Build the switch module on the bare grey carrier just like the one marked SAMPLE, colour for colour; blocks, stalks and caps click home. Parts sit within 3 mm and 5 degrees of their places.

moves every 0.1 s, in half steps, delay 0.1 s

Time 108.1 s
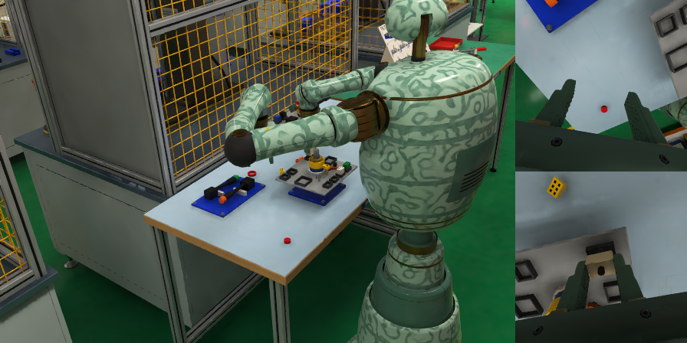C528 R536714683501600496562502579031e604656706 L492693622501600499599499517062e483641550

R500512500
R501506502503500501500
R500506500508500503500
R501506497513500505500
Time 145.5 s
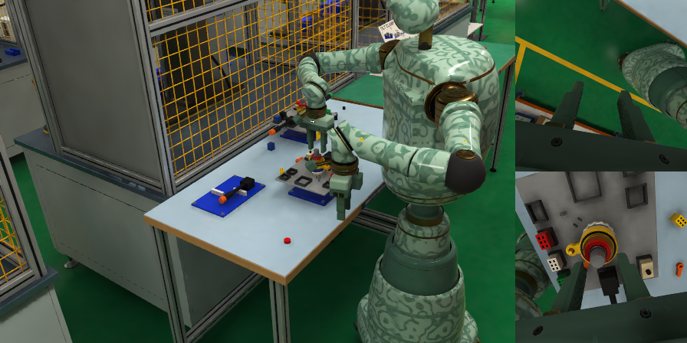C528 R540702662500600501422499562040e543649734 L546693546502600501538498593043e602639500

R533536610500506500490e591522603
R513542609500506500500
R492542610500508500500
R465542603500508500500
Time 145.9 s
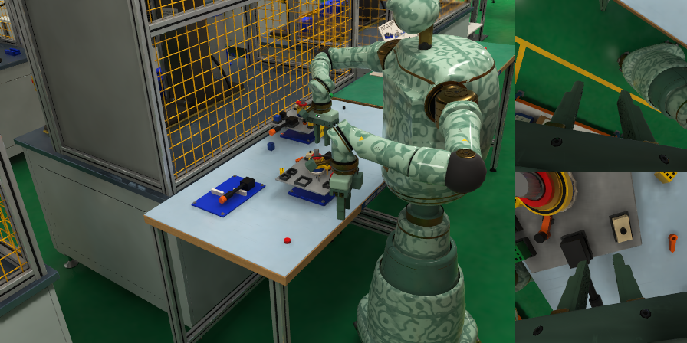C528 R545709685500600501425499566030e562652755 L547693547502600501538498593043e602639500

R445542597501506502500
R428542587501506502500
R421542576501506502500
R435550558501506502500
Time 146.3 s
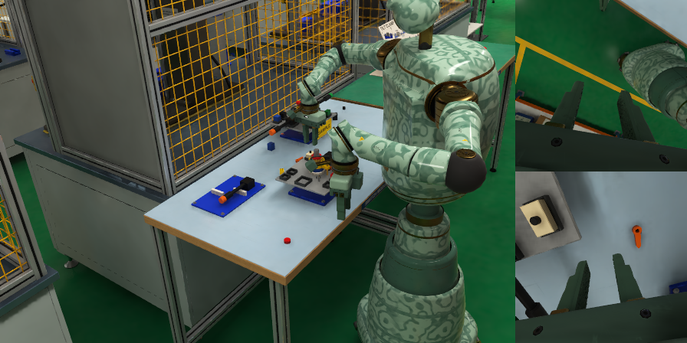C528 R537717704500600501428499569030e575651764 L547693547502600501538498593043e602639500

R457556537
R477554518
R493544503
R499524498
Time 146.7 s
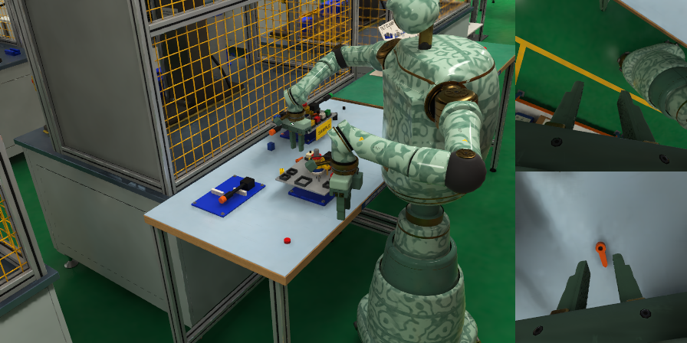C528 R525729716500600501430499571030e575654763 L547693547502600501538498593043e602639500

hold
R501500497
hold
hold
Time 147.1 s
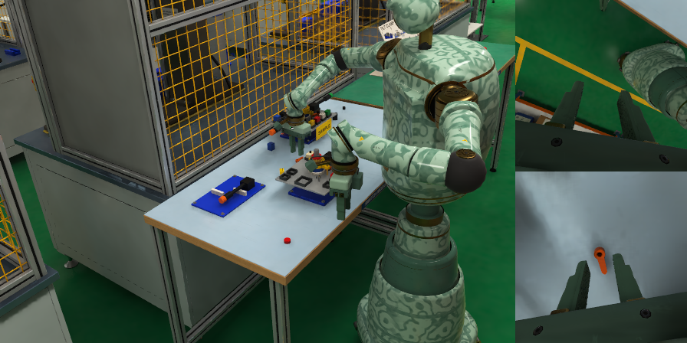C528 R525732716499600501430499571030e575656763 L547693547502600501538498593043e602639500

hold
R501522497
R500544496497498499500
R501540497
R502522499
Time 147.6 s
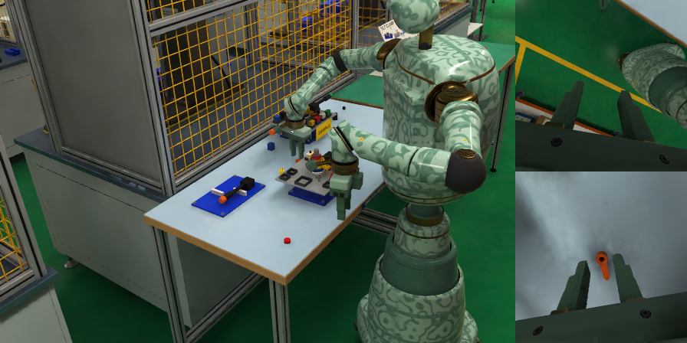C528 R525737715500600500430500571030e574658762 L547693546502600501538498593043e602639500

R500510500
R500506500
R500504500
hold
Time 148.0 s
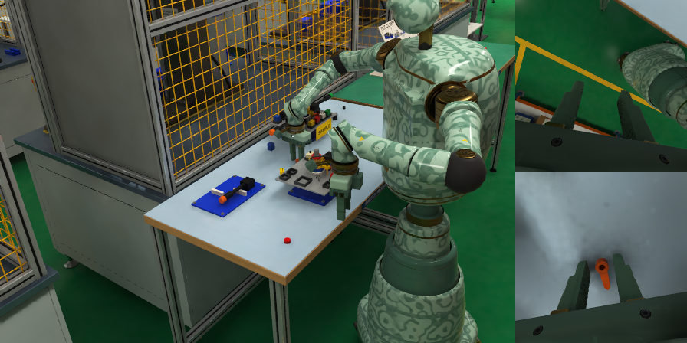C528 R525741715500600500429500571030e574660761 L547693547502600501538498593043e602639500

hold
R502498499500500500470
hold
R501500502
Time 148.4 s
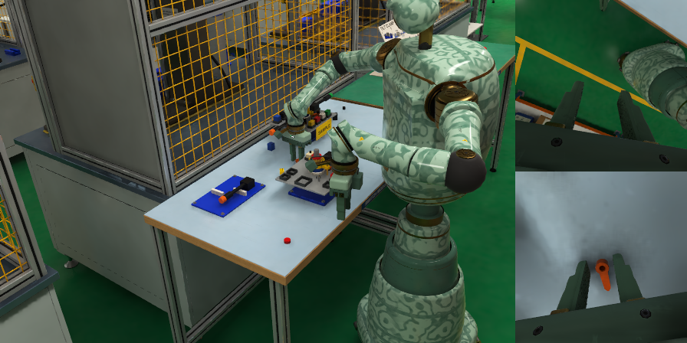C528 R525741715500600500429500571021e574660761 L547693547502600501538498593043e602639500

hold
hold
R500500500
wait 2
R497476493501498502500
R492452482501494502500
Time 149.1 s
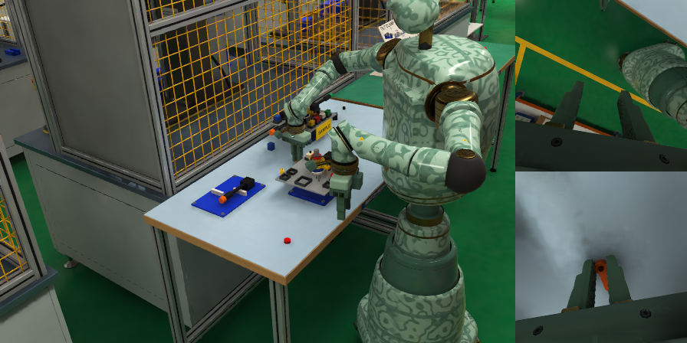C528 R525740715500600500429500571015e574660761 L547693547502600501538498593043e602639500

R480438452500486500500
R469438420499478498500
R463436403502474499500
R467436397500472500500
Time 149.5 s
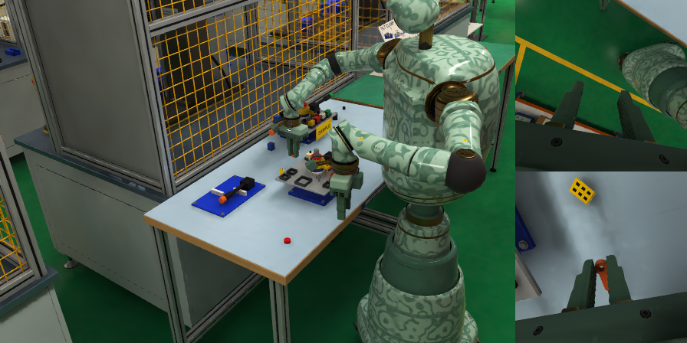C528 R520728702499600500421500562015e568658758 L547693547502600501538498593043e602639500

R481434393500468500500
R496434391500468500500
R509434392500468500500
R521432394500466500500
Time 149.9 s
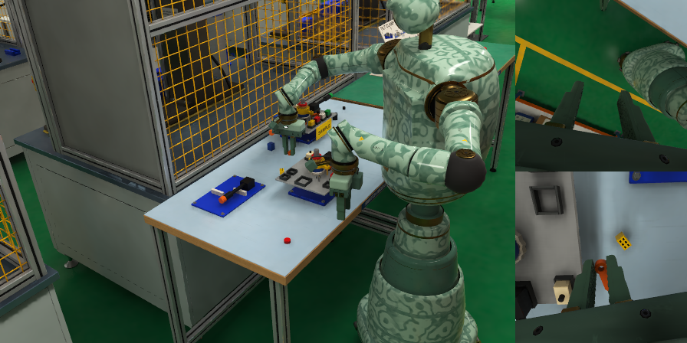C528 R516715682499600500410499545015e552657744 L547693547502600501538498593043e602639500

R532432400500466500500
R544434403499468498500
R558436406499470498500
R568446413500470500500
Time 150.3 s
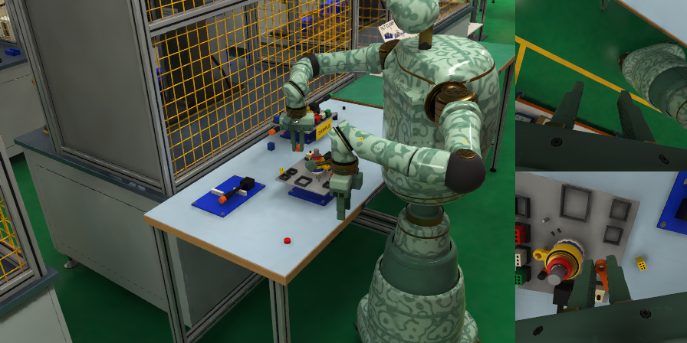C528 R524699657499600500402499518015e541650729 L547693547502600501538498593043e602639500

R570482423500472500500
R562524435499478498500
R538564460497486499500
R514582486
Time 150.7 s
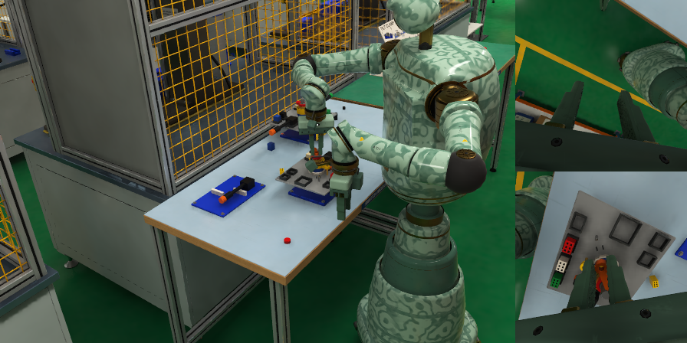C528 R537697642499600501400499501015e535646714 L547693546502600501538498593043e602639500

R503574501
R501554502
R501528502
hold
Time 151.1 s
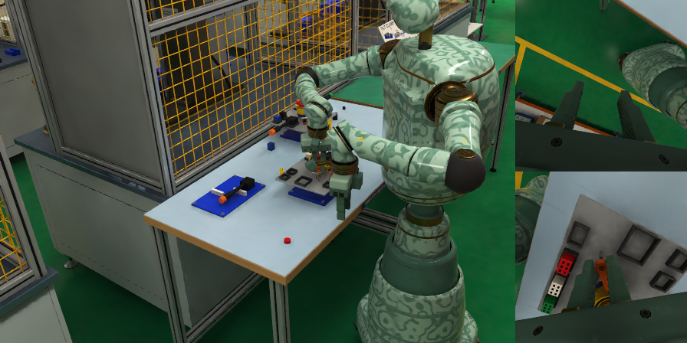C528 R538713640500600500400500498015e537657713 L547693547502600501538498593043e602639500

hold
hold
R500508500502508499500
R500516500501514497500e504516498
R500516500
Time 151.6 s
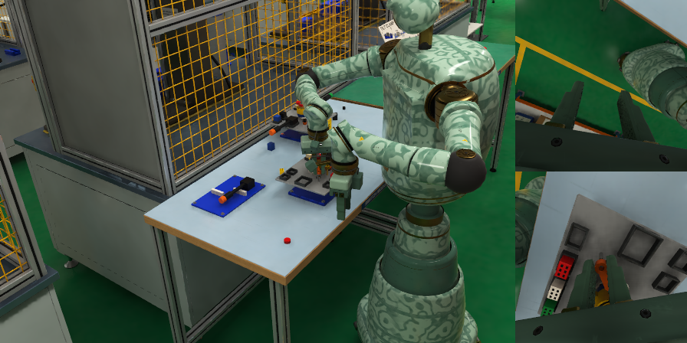C528 R538714641500600500400500502015e538658713 L547693546502600501537498593043e602639500

R501512502
R501510502
R500510500498498501500
R500512500496496502500
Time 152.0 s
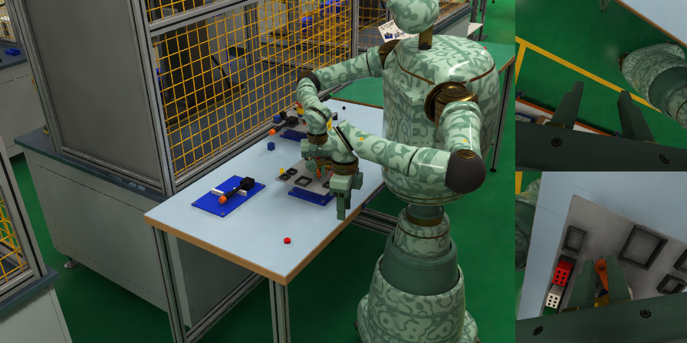C528 R538717641500600500400500505015e538661713 L547693547502600501538498593043e602639500

R501516502494494500500
R501512502
R500508500498498501500
R500506500498502501500
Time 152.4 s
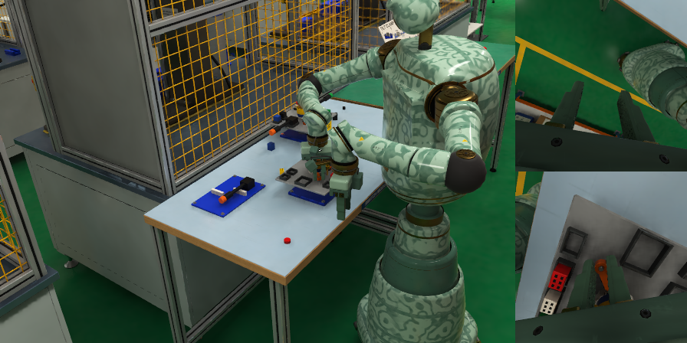C528 R538720641500600496400500502015e540665715 L547693547502600501538498593043e602639500

R501504502500508500500
R501504502500512500500
R500504500502512499500
R500504500504502500500
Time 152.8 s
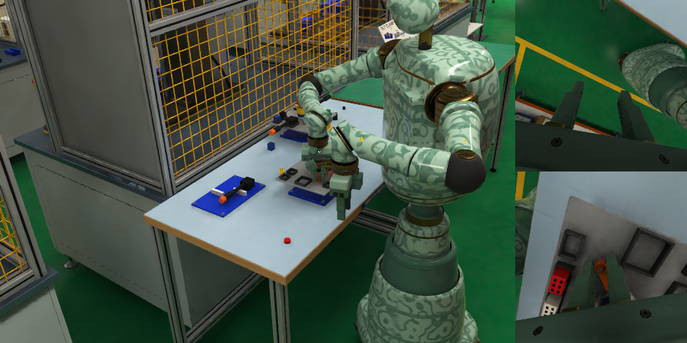C528 R538721641500600496400500507015e540665715 L547693546502600501538498593043e602639500

R500504500507494501500
R500504500504494500500
hold
hold
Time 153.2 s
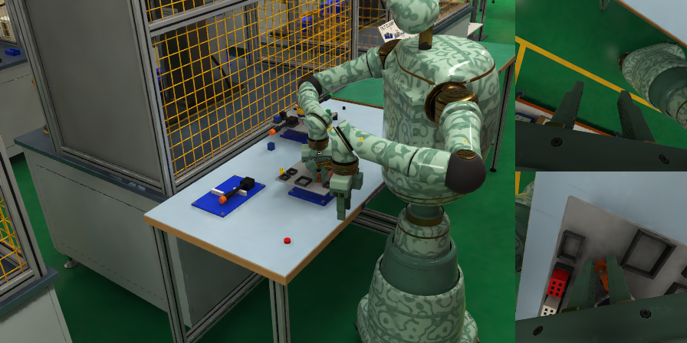C528 R538721641500600500400500505015e540665713 L547693546502600501538498593043e602639500

R501500502500500500510
R501500502500500500507
hold
R500500500
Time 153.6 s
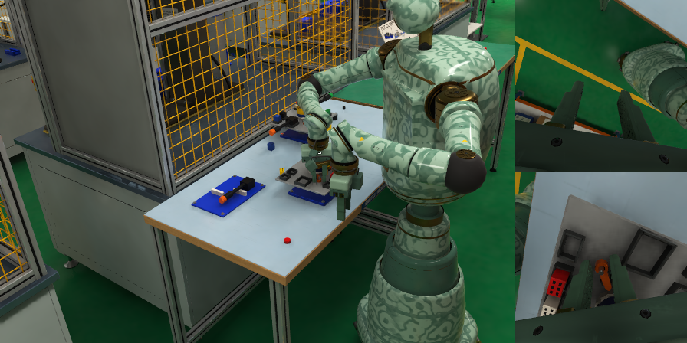C528 R538721641500600500400500505022e540665713 L547693546502600501538498593043e602639500

hold
hold
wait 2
R500472500
R498444501
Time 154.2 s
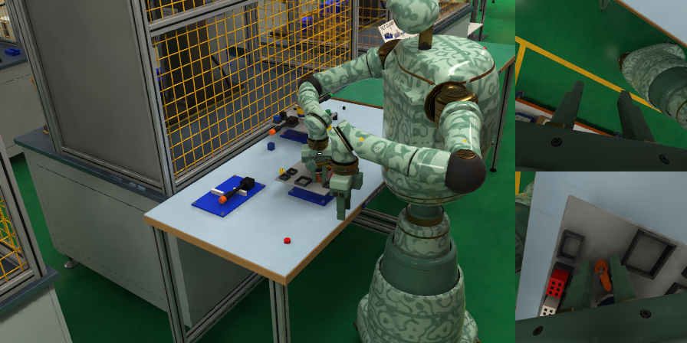C528 R538721641500600500400500505022e540665713 L547693547502600501538498593043e602639500

R487418505
R470410512502500499508
R433444526502498499500e497466519
R400490542e509508527
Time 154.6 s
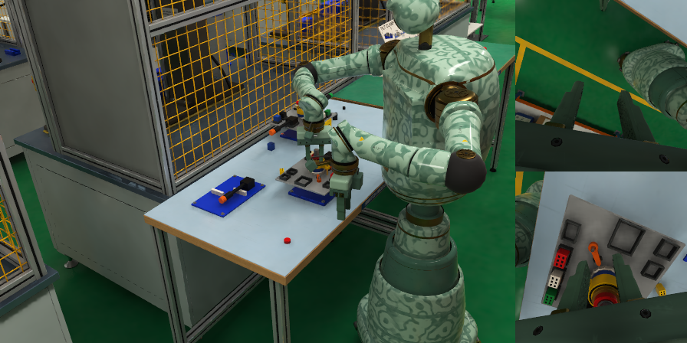C528 R533704642500600500400500505030e536653714 L547693546502600501538498593043e602639500

R393522560500498500500e515524537
R400534577501498502500e520526542
R425536594501498502500
R453538611501496502500
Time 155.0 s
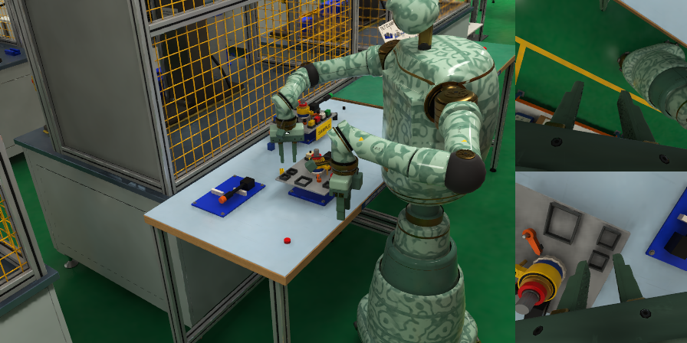C528 R512709656501600500400501503030e539656721 L546693546502600501538498593043e602639500

R478538622
R497538623501498502500
R506546602501498502500
R507556573
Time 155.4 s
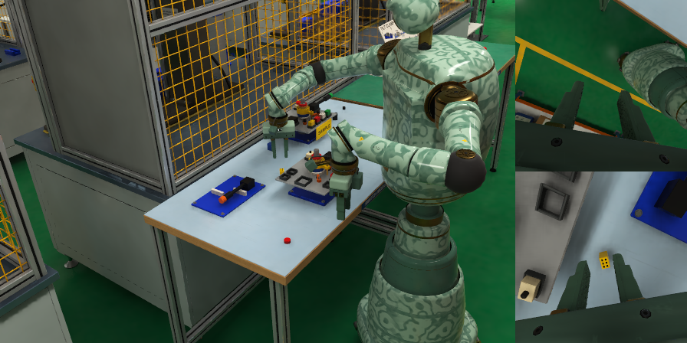C528 R508717682500600500400500501030e549660738 L547693547502600501538498593043e602639500

R505556537
R501546513
R501526502
hold
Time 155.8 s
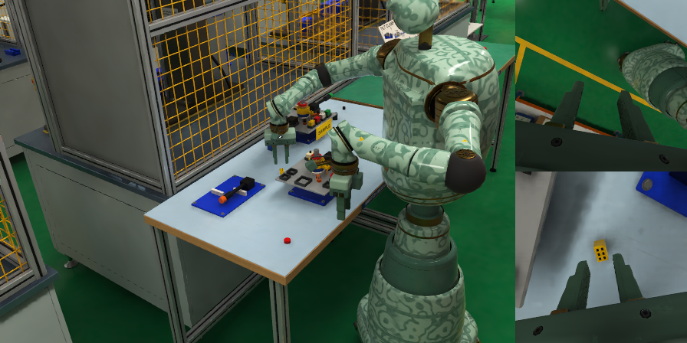C528 R508728689500600501400500501030e555665743 L547693546502600501537498593043e602639500

hold
hold
R499522498500498500500
R499544498498496501500
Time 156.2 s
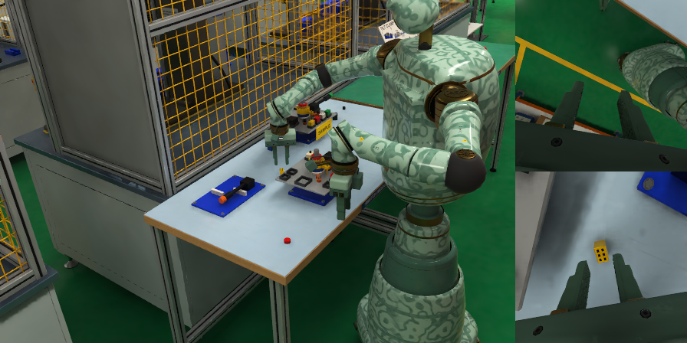C528 R508729689499600501400499501030e555665743 L547693547502600501538498593043e602639500

R500544500
R500530500501498502500
R500518500
R502510499
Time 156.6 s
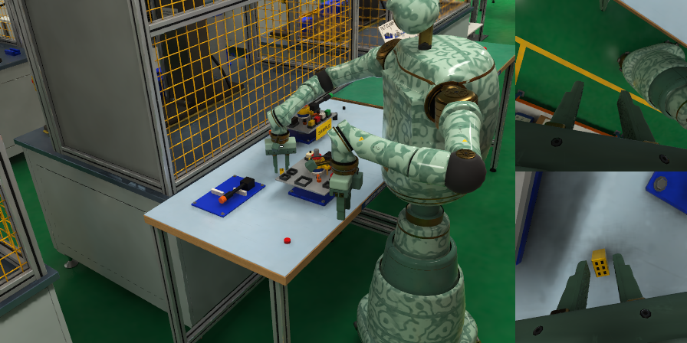C528 R508737688499600501400499498030e556669742 L547693547502600501538498593043e602639500

hold
hold
R500498500500500500470
hold
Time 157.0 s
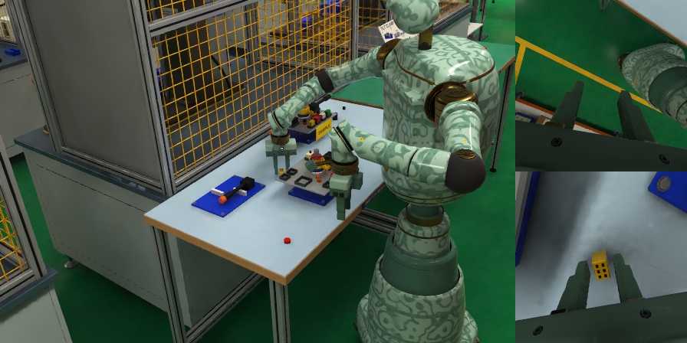C528 R508738688499600501400499498030e556670741 L547693547502600501538498593043e602639500

hold
hold
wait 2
R500474500
R500446500
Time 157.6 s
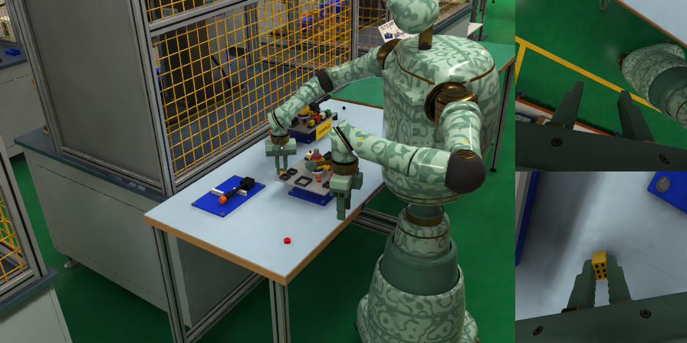C528 R508737688499600501400499498015e556670741 L547693547502600501538498593043e602639500

R503416501
R502398495499502498500
R500398470499508498500
R500414439500516500500
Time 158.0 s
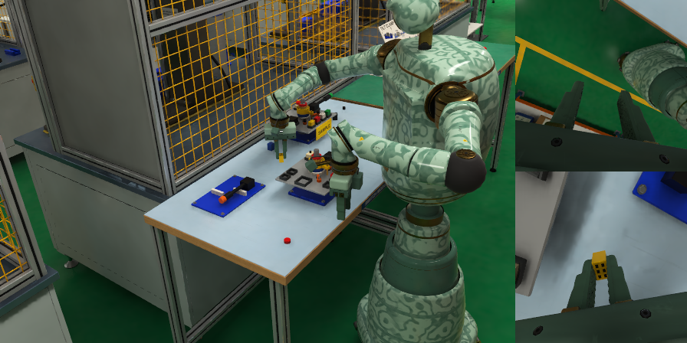C528 R508719687498600500400498500015e554662744 L547693547502600501538498593043e602639500

R502446406500522500500
R506478385501528497500
R517494380499532498500
R534498384498534501500
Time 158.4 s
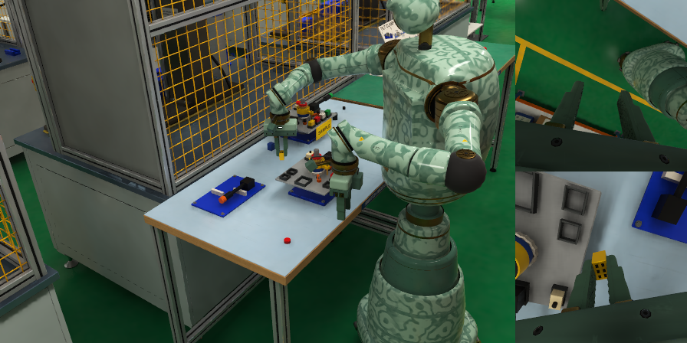C528 R509709666499600501402499518015e544656732 L547693546502600501538498593043e602639500

R557498394498534501500e472500427
R575498404498536501500
R592500420500534500500
R601500436499532498500
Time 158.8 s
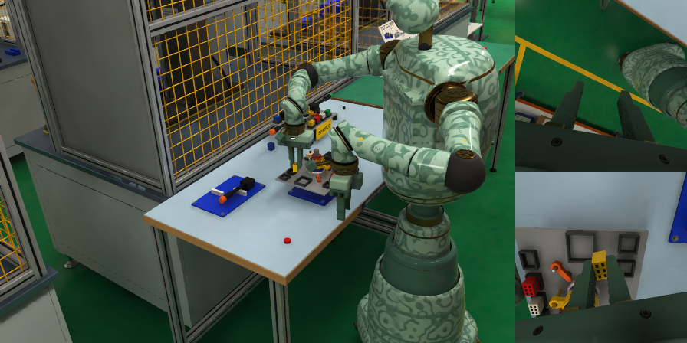C528 R522709644498600500410498543015e537655716 L547693546502600501538498593043e602639500

R597500451499528498500
R586504462499524498500
R561512474499516498500e498510470
R535518485499510498500
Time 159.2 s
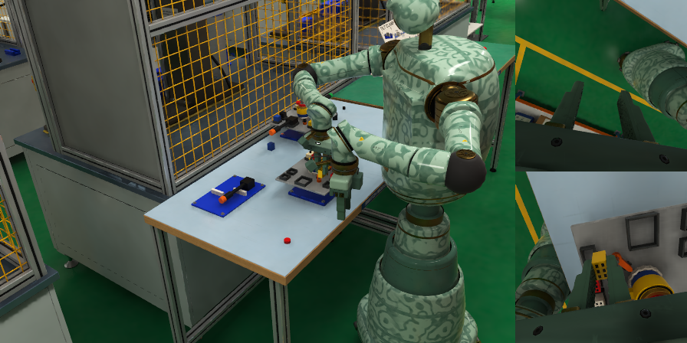C528 R541710633498600501420498559015e535652706 L547693546502600501538498593043e602639500

R516512496
hold
hold
hold
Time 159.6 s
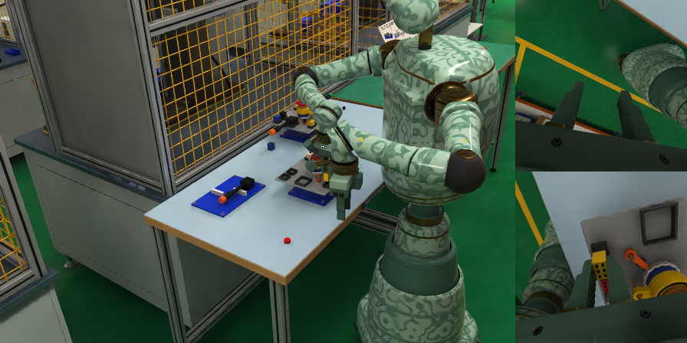C528 R544712632499600500421499562015e535654704 L547693547502600501538498593043e602639500

R500506500491500499500
R500514500481500497500
R501518502486500497500
R501518502
R501512502
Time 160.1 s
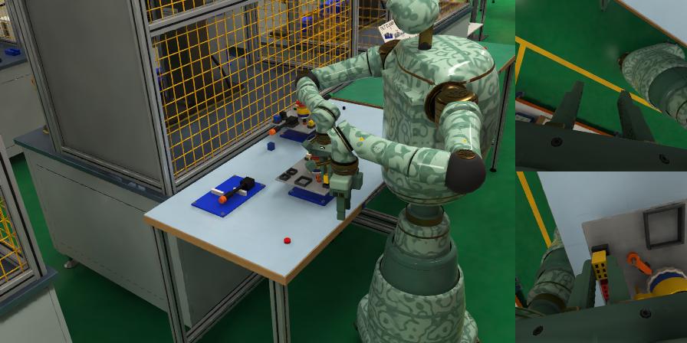C528 R544715633501600492421506561015e537659709 L547693547502600501538498593043e602639500

R501506502503500501500
R500506500510500502500
R500508500515500505500
R502506499512500504500
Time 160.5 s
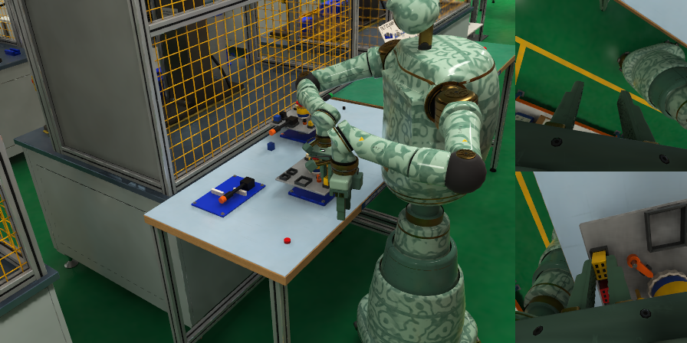C528 R544717633500600495421503562015e537660707 L547693547502600501538498593043e602639500

R500502500505500502500
hold
hold
R502512499
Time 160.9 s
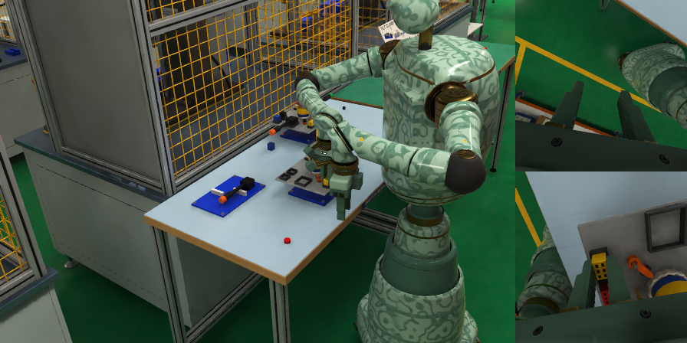C528 R544718632498600500421499562015e536659704 L547693546502600501538498593043e602639500

R502524499
R500522500
R500522500
hold
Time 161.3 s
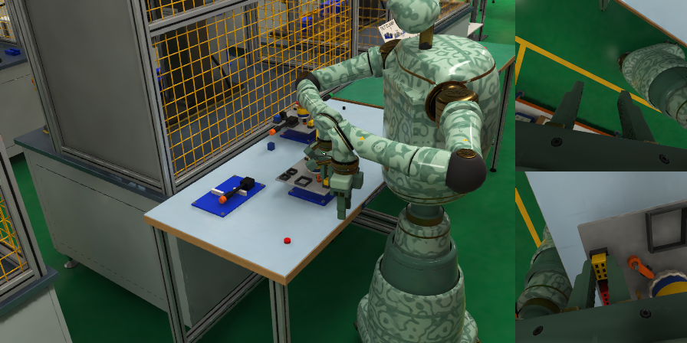C528 R544718632498600500421499562015e536659704 L547693547502600501538499593043e602639500

hold
R500510500
R500498500
R500496500
hold
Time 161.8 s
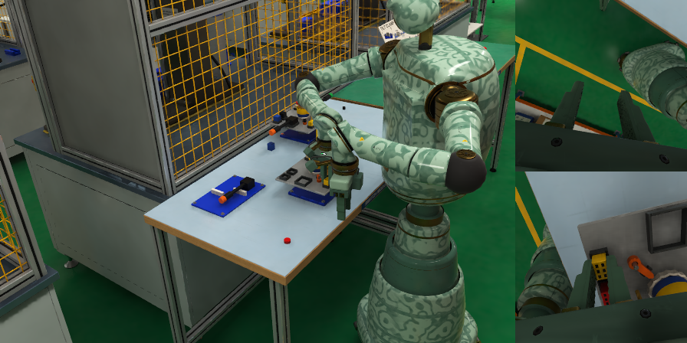C528 R544718632499600500421499561015e536659704 L547693546502600501538498593043e602639500

hold
hold
R500496500500500500515
hold
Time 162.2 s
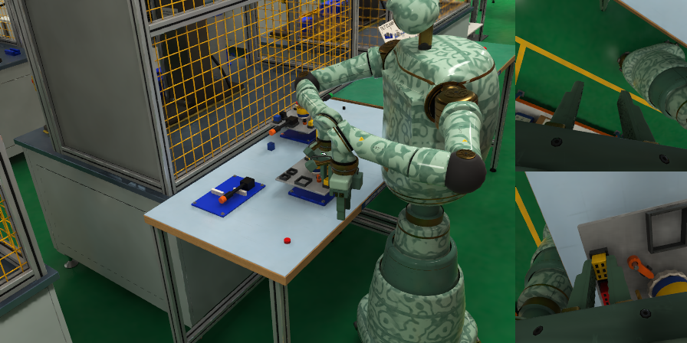C528 R544718632499600500421499561015e536659704 L547693546502600501538498593043e602639500

hold
hold
R503500501
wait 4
R500474500
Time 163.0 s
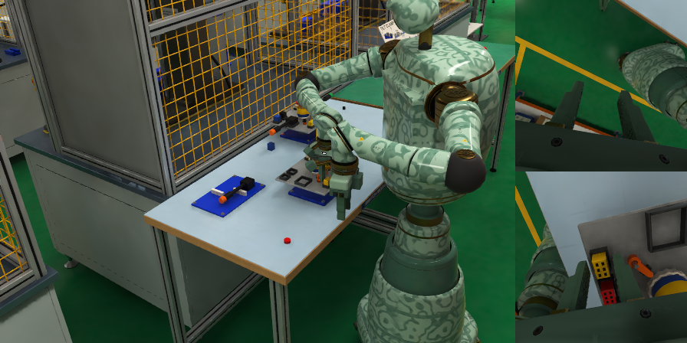C528 R544718632499600500421499561030e536658704 L547693546502600501538498593043e602639500

R495448504500502500500
R472440521498510501500e495462528
R443450539497522497506
R422472561496532495500
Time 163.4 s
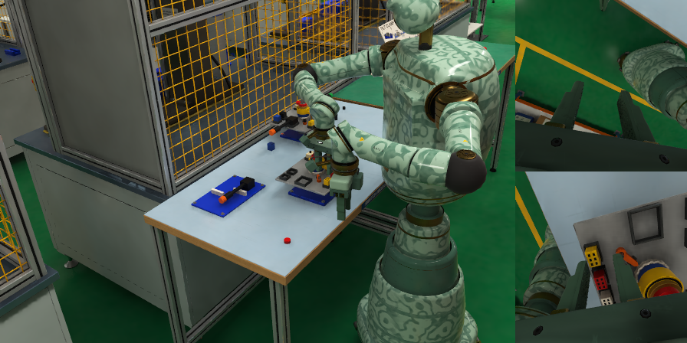C528 R540708635499600499424499565030e535652706 L547693546502600501538498593043e602639500

R412492576497540493500
R419502590497544493500
R430504601497544493500
R439504608497546493500
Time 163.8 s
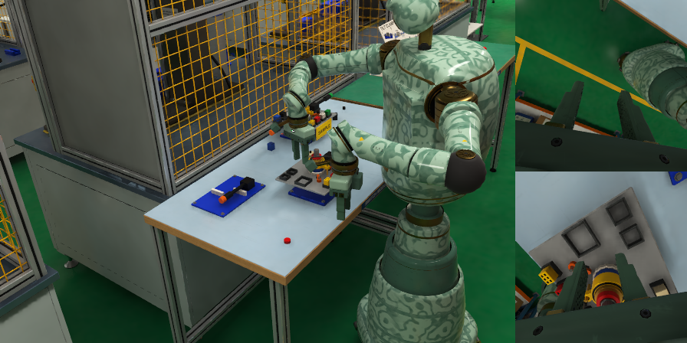C528 R522706653503600496447505585036e538649722 L547693546502600501538498593043e602639500

R442504611499546492500e539502573
R447504611498546490500
R449506612498546490500
R452504613500546489500
